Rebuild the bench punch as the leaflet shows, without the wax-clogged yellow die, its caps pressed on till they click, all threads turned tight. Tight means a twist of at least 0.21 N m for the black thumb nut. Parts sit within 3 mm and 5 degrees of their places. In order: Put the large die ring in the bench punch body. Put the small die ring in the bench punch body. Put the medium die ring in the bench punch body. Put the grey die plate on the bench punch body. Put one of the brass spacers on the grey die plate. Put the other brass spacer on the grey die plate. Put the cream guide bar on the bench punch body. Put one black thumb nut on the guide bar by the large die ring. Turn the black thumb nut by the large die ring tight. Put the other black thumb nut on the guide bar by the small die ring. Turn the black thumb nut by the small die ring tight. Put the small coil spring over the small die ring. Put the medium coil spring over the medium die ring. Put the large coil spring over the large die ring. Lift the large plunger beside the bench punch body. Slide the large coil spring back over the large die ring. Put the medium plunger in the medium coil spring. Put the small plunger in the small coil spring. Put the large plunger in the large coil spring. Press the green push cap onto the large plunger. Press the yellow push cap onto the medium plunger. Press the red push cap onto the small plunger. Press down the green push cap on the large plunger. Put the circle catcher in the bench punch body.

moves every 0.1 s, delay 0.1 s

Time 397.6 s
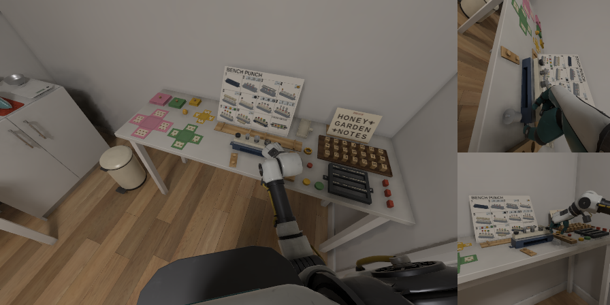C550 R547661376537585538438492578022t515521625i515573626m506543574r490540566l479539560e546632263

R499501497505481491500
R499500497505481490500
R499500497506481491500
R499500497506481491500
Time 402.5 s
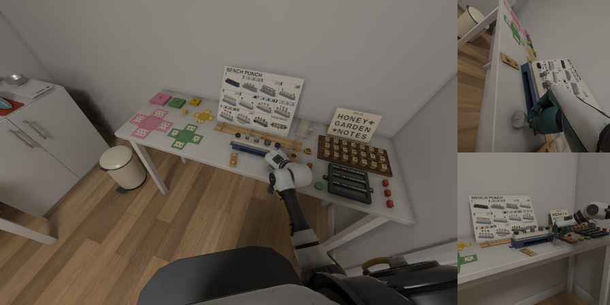C550 R547667376517588545440473575000t515542624i517552625m507543571r490540563l479539557e555632258

R498491500501498498500t501481500i499519500m500500503r500500502
R498493499501495495500t500478500i498522500m500500504r500501503l500500502
R498496499502491492500t500484500i499516500r500500502l500500502
R498497499503488489500i499507500r500500502
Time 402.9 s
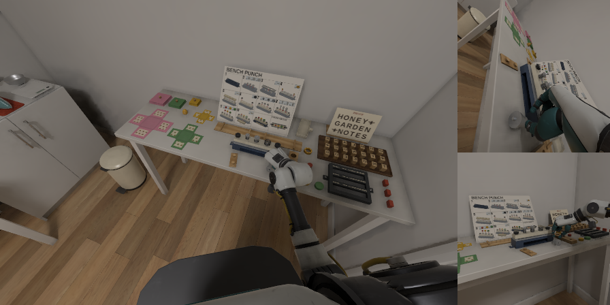C550 R547665376518587546437474573014t515526624i516568626m507543573r490540564l479539558e556632258

R498497499504487488500t500498500
R498496498504486487500
R498496498504485487500i500499500
R498496499504485487500t500501501
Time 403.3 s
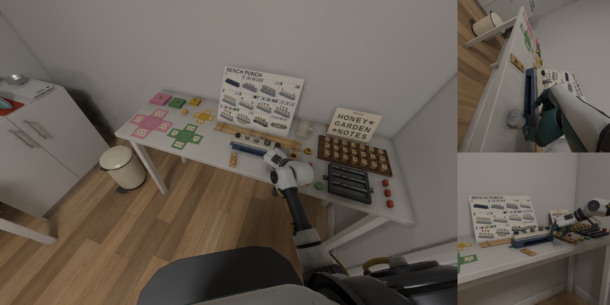C550 R546665376522582553423481561024t515519624i515574626m507543574r490540566l479539559e557632258

R497497499503486487500
R497497499503486487500t500501500
R497497499503488489500
R498498499503491491500
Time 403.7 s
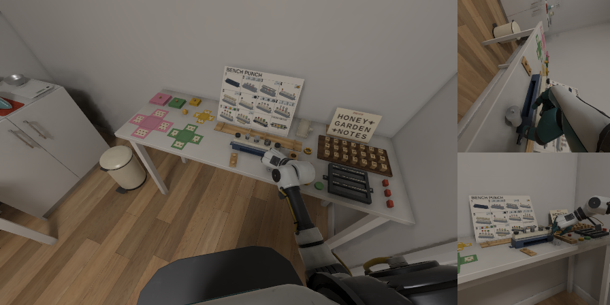C550 R546663376525575562411493545023t515520625i515574626m507543574r490540566l479539559e558631258

R499498499502494495500
hold
hold
hold
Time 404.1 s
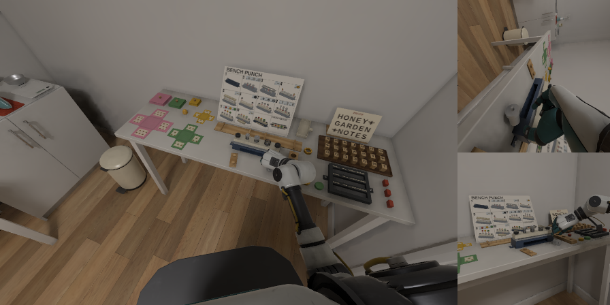C550 R545663376525571566407499536023t515520624i515574626m507543574r490540566l479539559e559631258

R499499499500500499500
hold
hold
hold
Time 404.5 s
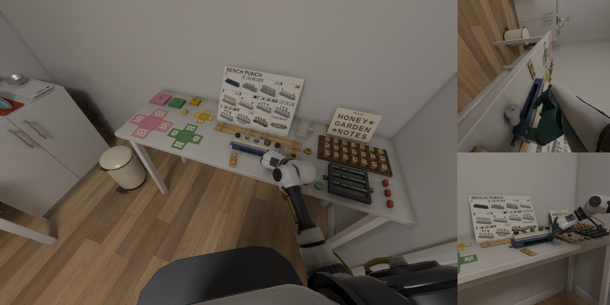C550 R545663375525570566407500536023t515520624i515574626m507543574r490540566l479539559e559631258

R499505499500504500500
R500512498500507500500
R499519497500509500500
R500519498500509500500
R499519499500506500500
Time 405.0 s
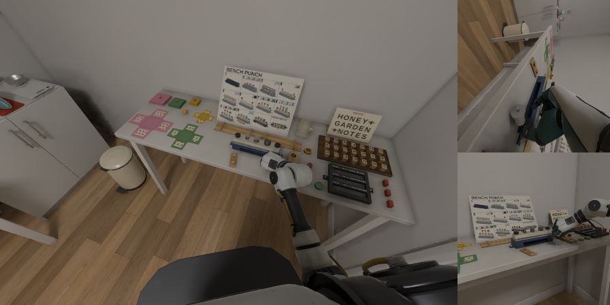C550 R546667375530571564409500542023t515520624i515574626m507543574r490540566l479539559e555632257

R500517499500503500500t500504500i500494500
R499511500
Rt500504500i500493500
R499499500t500504500i500493500
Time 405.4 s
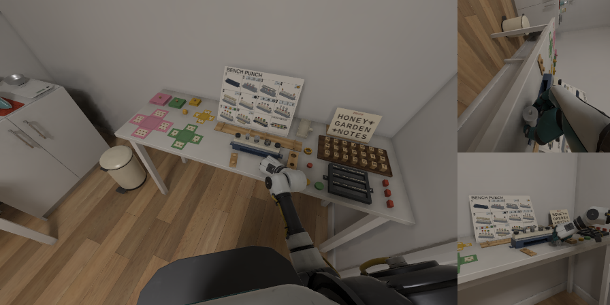C550 R546674374533571562412500547018t515523624i515569626m507543574r490540566l479539559e552632256

Ri500493500
Rt500504500i501493500
Rt499500500i500497499
Rt500507498i501490497m500500499r500500499
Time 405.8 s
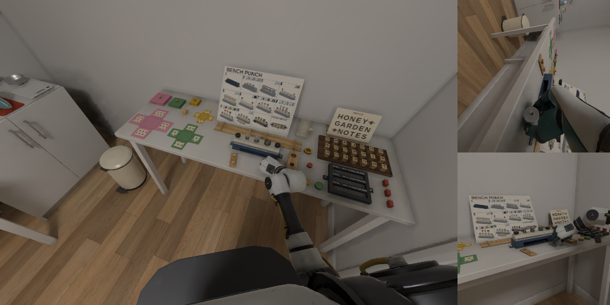C550 R546674375533571562412500547012t515526624i515564626m507543574r490540566l479539559e552632256

Rt501515496i502484494m500500497r500500497l500500497
Rt502521493i504480492l501500497
Rt502520494m500500497r500500497
Ri503480493m500500497r500500497l501501498
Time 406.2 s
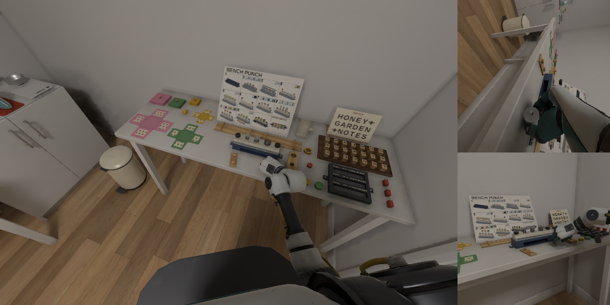C550 R546674375533571562412500547010t515527624i516561625m507543572r490540563l479539557e552632256

Rt501516496i501483494m500500497l500500498
Rt501510498i501489497m500500497r500500497l500500498
Rt500508498i501491497m500500497r500500497l500500498
Rm500500497l500501498
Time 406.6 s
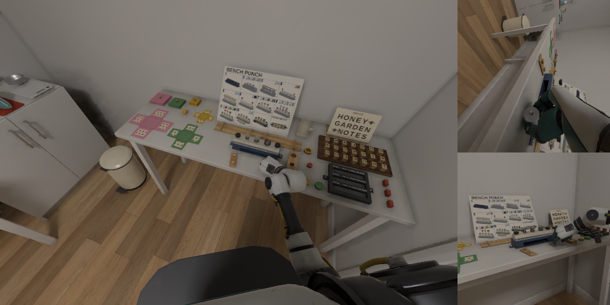C550 R546674375533571562412500547010t516527624i515561625m507543568r490540560l479540555e552632256

R499493500t500509498m500500497r500501498l500501498
R499484500m500500497r500501498l500501498
R500479501500503503500
R500484501498507508500m500501498r499501499l500501499
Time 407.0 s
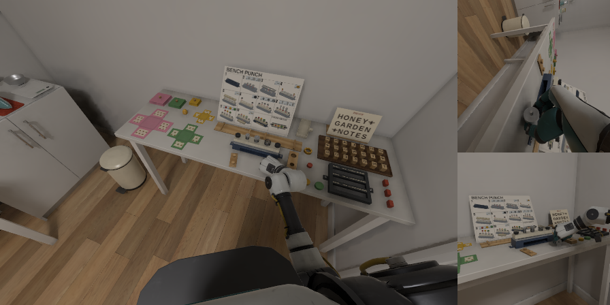C550 R546672375533571562412500547011t516526624i515562625m507544565r490541558l479541552e552632256

R500491501497510512500t500511498i501490497
R500495501496512514500t500513497i502488496r500502499
R500495501496513515500t500515496i502486495
R500496501496513516500t501516496i503484495
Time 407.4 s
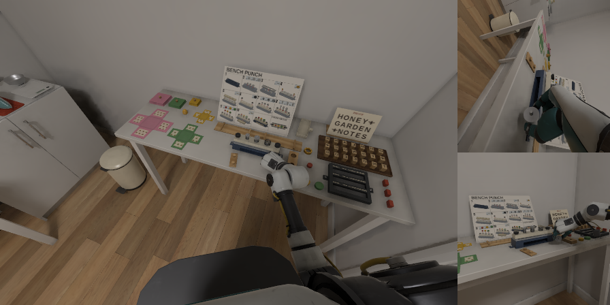C550 R546669375530577556418491557011t516527624i515562625m507544563r490542556l478542551e553632257

R500496501496513516500t501518495i503482494
R501496500496513516500t501520494i503480493
R501496501497513515500
R501497501497513515500
